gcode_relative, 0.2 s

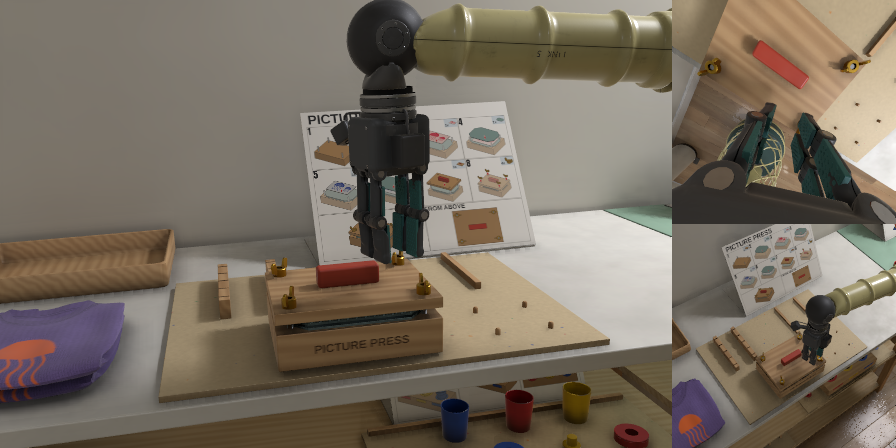R 677 69 156, -1 0 -100, 22 -98 0, 32. Base. Camera -13 318 376, 93 -25 -26, -26 -96 -4

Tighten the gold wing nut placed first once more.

G91 G1 X0.8 Y20.6 Z-0.7 A0.3 B-0.1 C20.9 S32.4
